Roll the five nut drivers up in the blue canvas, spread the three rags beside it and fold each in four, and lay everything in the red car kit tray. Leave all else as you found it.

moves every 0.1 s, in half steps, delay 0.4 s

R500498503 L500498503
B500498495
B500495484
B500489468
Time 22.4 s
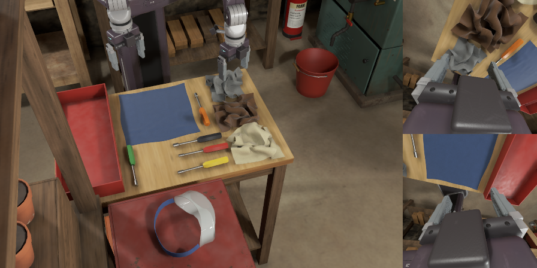C548 R430723529500600499422500437094e424602557 L520743538500600500423500436094e508634582

B499484453
B498480440
B498478433
B498477429
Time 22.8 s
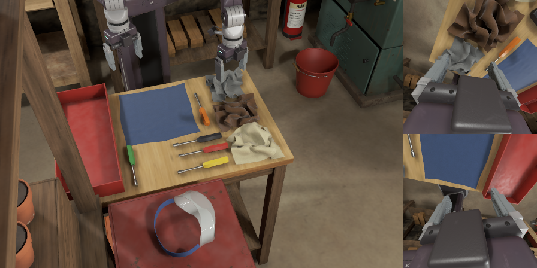C548 R426723529500600499420499439094e422602556 L517743535500600500421500439094e506634580

B498478431
B499479436
B499482445
B499486457
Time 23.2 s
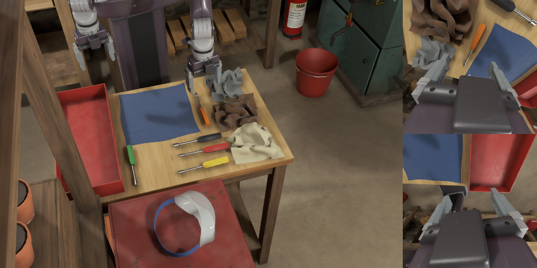C548 R400723528500600499411500455094e402602557 L490743519500600500411500454094e490634566

B499490471
B500496488
hold
hold
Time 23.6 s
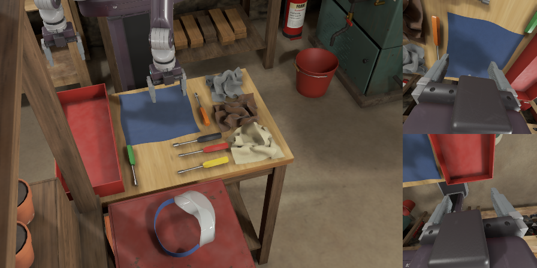C548 R374723533500600499404500472094e381602561 L461743507501600500404501471094e469634554

hold
hold
hold
L500498503 B504500500
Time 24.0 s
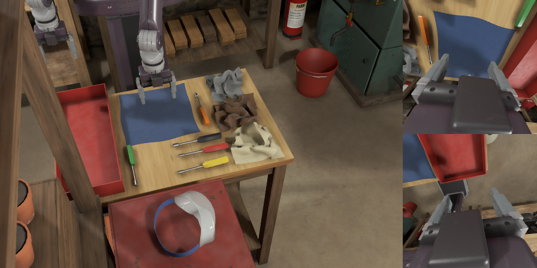C548 R370723535500600499403500475094e376602563 L456743506500600500403500475094e463634551

B516500499
B529499498
B537499498
B534500498
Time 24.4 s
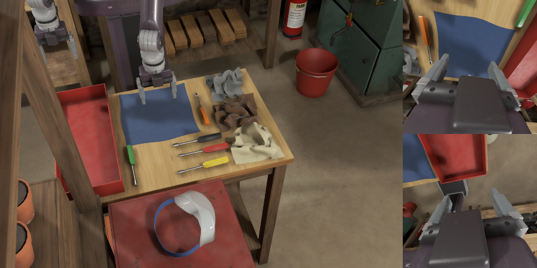C548 R370723535500600499403500475094e376602562 L456743506500600500403500474094e463634551

B521500499
hold
hold
hold
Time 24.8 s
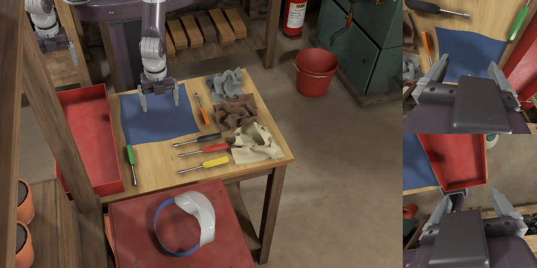C548 R372723523500600499403500475094e378602552 L458743493500600500403500475094e465634540

hold
hold
hold
hold
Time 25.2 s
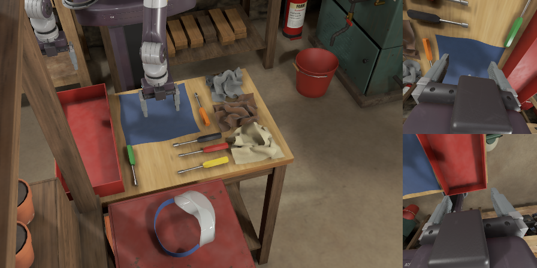C548 R373723521500600499403500476094e379601548 L459743491500600500403500475094e466633536

hold
hold
hold
R508502494500500500497 L506500500500504500497
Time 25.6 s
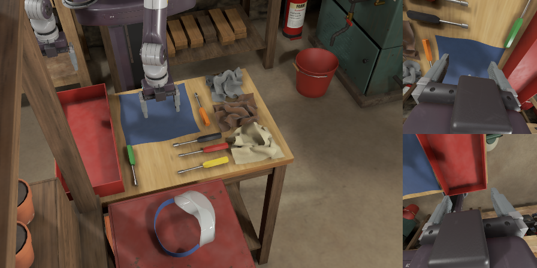C548 R373723519500600500403500475094e379602547 L459744490500600500403500475094e466634535

R516506487500500500494 L510502498500510500495
R521508484 L511502499500514500500
R523508482500500500497 L513502500500516500497
R525508479 L516502500500520500500
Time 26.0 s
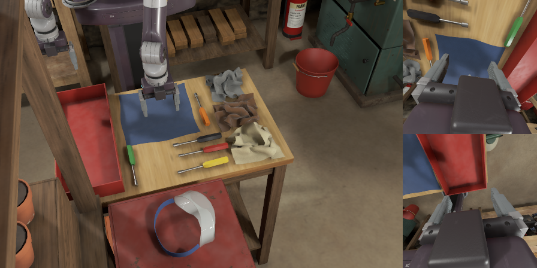C548 R373723520500600499403500476094e379602547 L459743490500600500403500475094e466634535

R529512478500500500497 L518504500500522500500
R532514475 L520506498500522500500
R533514473498500499497 L521506497500524500495
R536514467 L521504497500528500500
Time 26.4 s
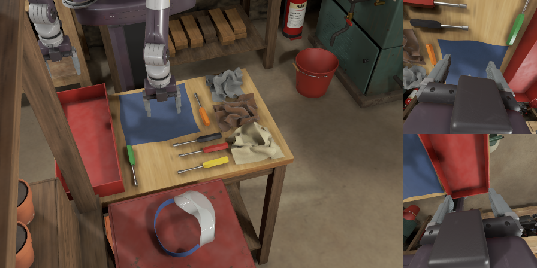C548 R377725515500600500403500476085e381604544 L461744490500600500401500486086e467634535

R537516466498500499497 L523504498499528502500
R540518465500500500500 L524506499499530502500
R542518465 L524506499500530500495
R542518462 L524506497498530499500
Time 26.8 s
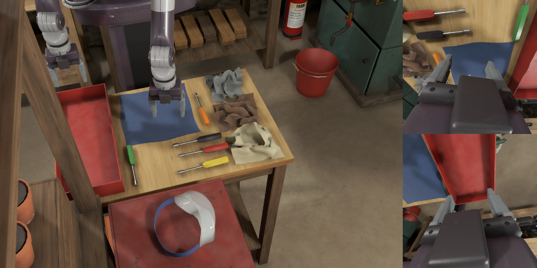C548 R384728509500600500403500476079e385607539 L466746489500600500400500504081e470636534

R544518461498500499495 L525506495498532499497
R544518461 L527506496500534500500
R544520461498498499497 L527506496500534500500
R545520459 L527506496500532500500
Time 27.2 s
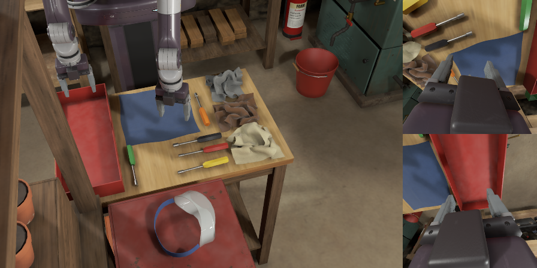C548 R393733501499600500403500476076e390612532 L470747488500600500404500526076e473637533

R546520461498500499497 L525506498500532500495
R546520461 L525506498500534500500
R544518461498500499497 L525506498498532499500
R542518462 L524506497498532499500
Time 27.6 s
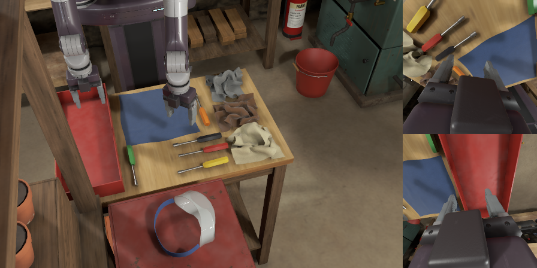C548 R402737492500600500403500475068e396618526 L476749487500600500413500550073e476639532

R542518462500500500497 L524506497500532500495
R540518465 L524506497500530500500
R540518465498500499497 L524506497500528500497
R536516467 L523506498498528499500
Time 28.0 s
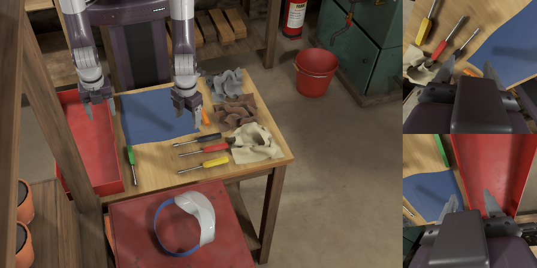C548 R412742483500600500403500475062e402625521 L481751486500600500428500569068e479641532

R534514469498500499497 L520504498498526499500
R533514470 L517504499500524500500
R530514473497500500497 L517504499500522500495
R526512475 L517504499500520500500
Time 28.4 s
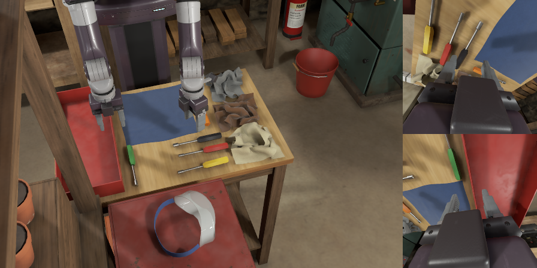C548 R421746475500600500403500475056e407633517 L487752484500600500445500584060e483643531

R522510480500500500497 L514502499500520500500
R521508481 L511502499500516500500
R519508484498500499497 L510502501498514499495
R513504490 L507500501498510499500
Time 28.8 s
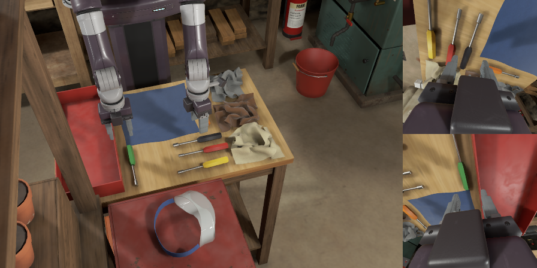C548 R428749468500600500403500475050e411641514 L490754484500600500461500592055e485645531

R509502492 L504498501500508500500
L503498503
hold
R500498503
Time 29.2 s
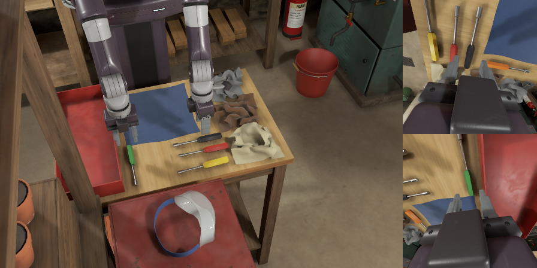C548 R432752464500600500403500475044e414647512 L493755483500600500473500596050e487646530

L499498502
hold
hold
R499496502
L499496504
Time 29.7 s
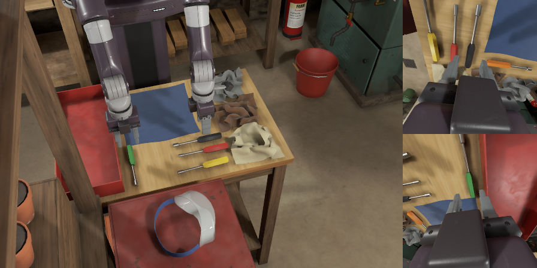C548 R433752463500600500403500475044e414648512 L494755483500600500475500597050e487647530

hold
hold
hold
R499512502500498500497 L502510504500500500497
R500528500 L505524504500498500495
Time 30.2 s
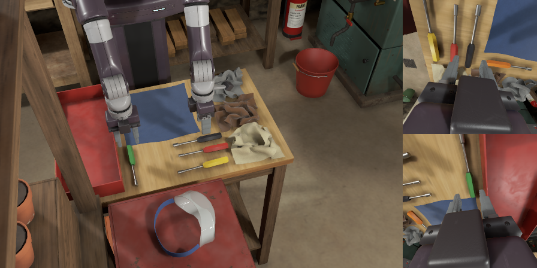C548 R433752463500600500403500475044e414648512 L494754483500600500475500597050e487646530

R500542500 L506534505
R500546497500500500496 L506536505
R498544499 L505536507
R500538500 L503534505
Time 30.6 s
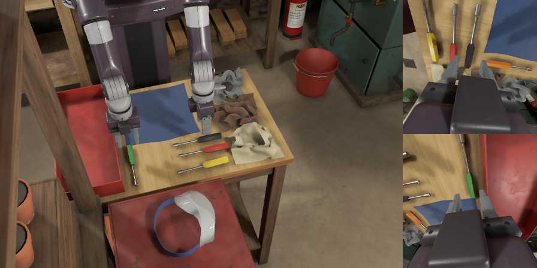C548 R433754463500600500403500474041e414649512 L494756484500600500475500597050e487647530

R500532500 L500530506498498499496
R499526502 L499524502
R499522502 L499522502
R500520503 L499520502
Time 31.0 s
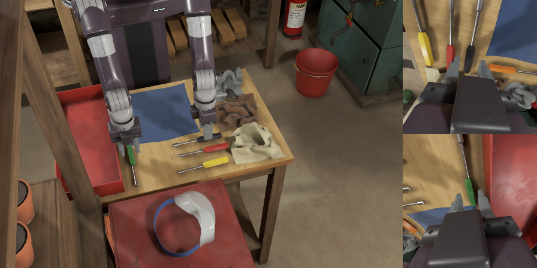C548 R433764462500600500403500474037e415658510 L495764484500600500474500597045e488653529

R500514503 L500514503
R500510503 L500508500
L500504503
hold
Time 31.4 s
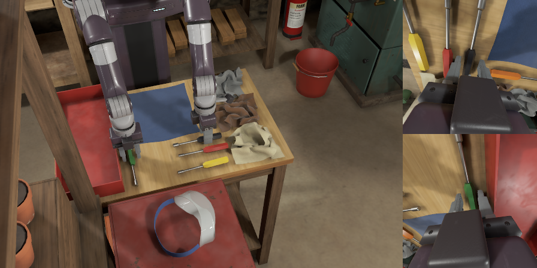C548 R433770462500600500403500474037e415664510 L495770485500600500473500596041e488659529

hold
hold
R497498503500500500495 L499498502500500500495
hold
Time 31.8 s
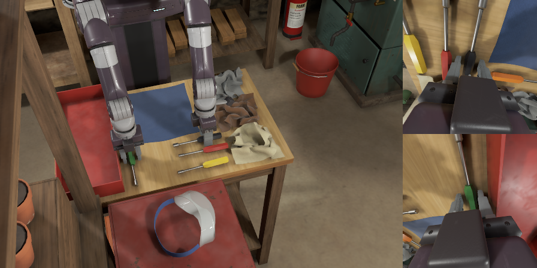C548 R433772462500600500403500474037e415667510 L495772484500600500473500596041e488661528

R499498502500500500495 L499498502500500500495
hold
R499498502500500500497 L500498503500500500496
hold
R500498503498500499495 L500498503500500500495
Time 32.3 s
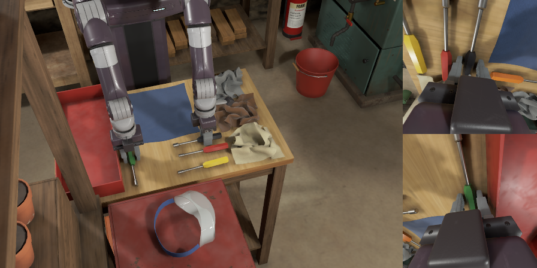C548 R433772462500600500403500474026e415666510 L495772484500600500473500596030e488661528

R499498502
L499498502499500502495
hold
R500498503500500500495 L499498502500500500500
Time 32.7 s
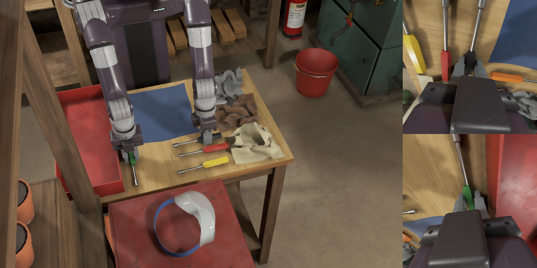C548 R433772462500600500403500474022e415667510 L495772484500600500473500596022e489661528

hold
R499498502
hold
hold
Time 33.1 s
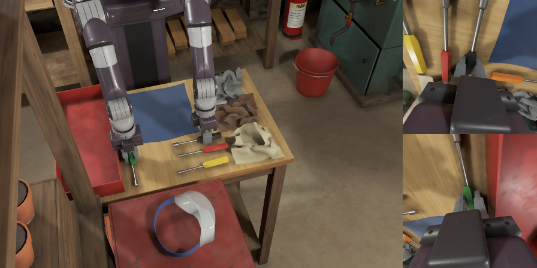C548 R433772462500600500403500474022e415666510 L495772484500600500473500596022e489661529

hold
R500488503 L500488503
R500478503 L500476503
R500468503 L500466503
R502464504 L499462502
R503466503 L499464502
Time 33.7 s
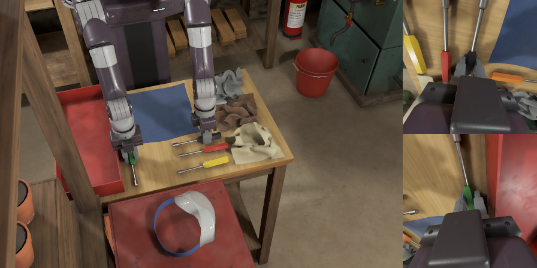C548 R432772462500600500403500475022e415666510 L495772484500600500473500596022e489661528

R503474503 L499466502
R503482505500496500500 L500470503
R504486511500492500500 L499474507
R501490517500486500500 L500476513
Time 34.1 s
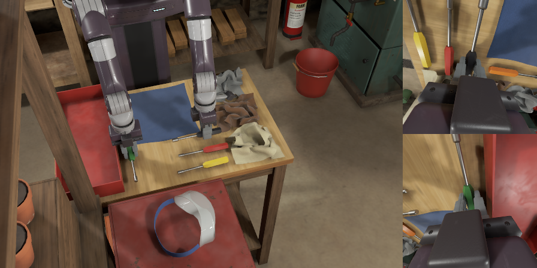C548 R433765463500600500403500474022e415661510 L495765484500600500473500596022e489656529

R502490523500480500500 L500476516500502500500
R501492527500476500500 L500478518
R503492531500472500500 L500478518
R503492534500468500500 L499480523
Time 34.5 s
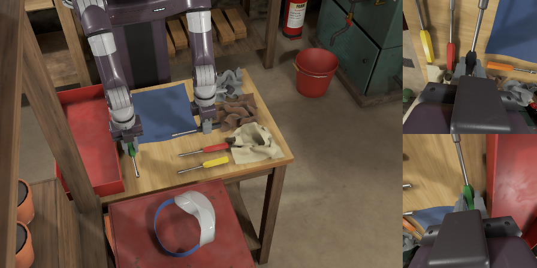C548 R434762464500600500404500470022e415657511 L495759485500600500473500596022e488650530

R503492537502466501500 L499482526
R502494538502464501500 L499484526
R500496537500466500500 L498486524500502500500
R502496535500468500500 L498490521
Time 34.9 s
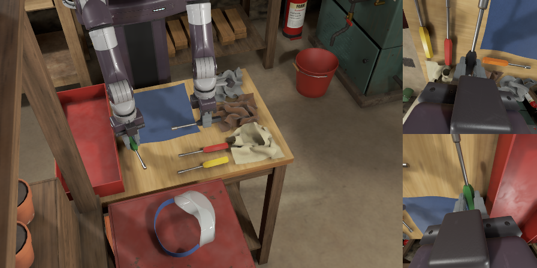C548 R434761469500600500412500453022e416652513 L495755489500600500474500597022e489644532

R503496534500470500500 L498492521
R504496535500470500500 L498496521
R504498535501470498500 L498498521
R504498535501470498500 L496498523
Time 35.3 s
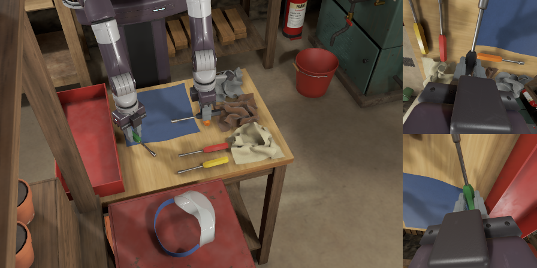C548 R435760477500600500427500432022e417648515 L495752494500600499475501597022e489639534

R505500538500470500500 L496498523
R506498539500468500500 L496498523
R506498542500468500500 L496498526
R506498542500466500500 L495498525
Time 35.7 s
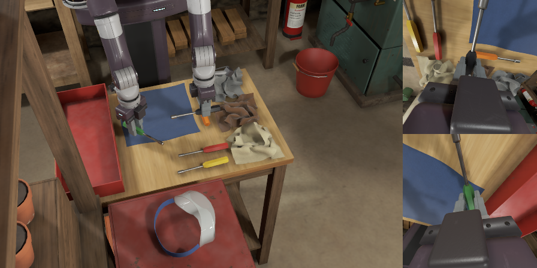C548 R436760484500600500445500417022e419644518 L494752498500600499475501597022e488636535

R506500542500466500500 L495500525
R506500542500468500500 L495500525
R506500542500468500500 L496498523
R506502542501468498500 L496498523
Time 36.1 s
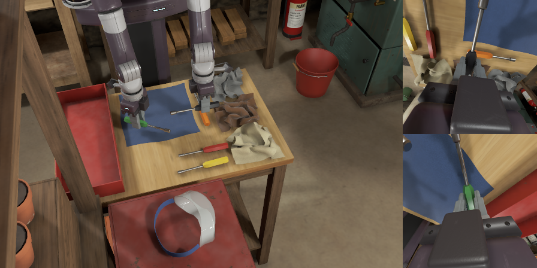C548 R438760492500600500466500406022e421642521 L494752503500600499475501597022e488634537

R506502539501470498500 L495500525
R505502538500472500500 L495500525
R506500534500474500500 L495500525
R505500531500476500500 L496498523
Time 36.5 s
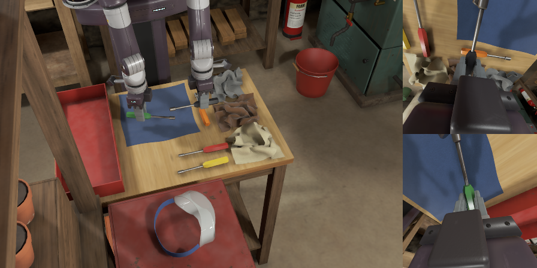C548 R439761501500600499490499400022e424640525 L493752508500600500475500597022e488633538

R505502528500478500500 L495500522
R502504525500482500500 L496500520
R502504520500486500500 L494500519
R501502514500492500500 L496498517
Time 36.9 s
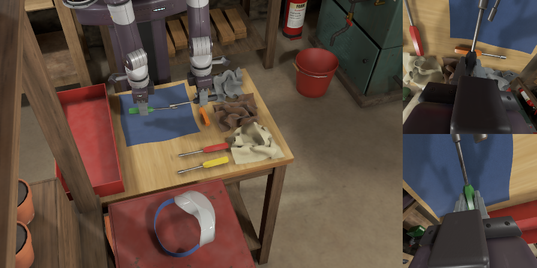C548 R441761508500600500511500401022e427639528 L492753512500600499475500597022e488631539

R501504511500494500500 L494500519
R499506507 L496500517
R499510504 L496500515
R499516502 L494502516
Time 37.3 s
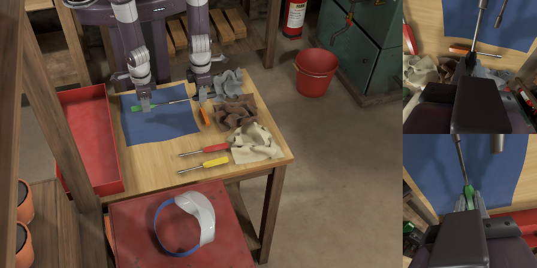C548 R442763513500600500523500403022e429639530 L491753516500600499475501597022e488630540

R499522502 L494502516
R499522502 L496502515
R499520502 L497500513
R499516502 L497500510
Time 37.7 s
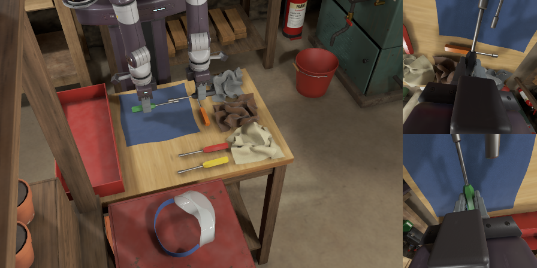C548 R442765514500600500525500403022e429640530 L490753520500600499475500597022e487630541

R499512502 L496500507
hold
R499500502
hold
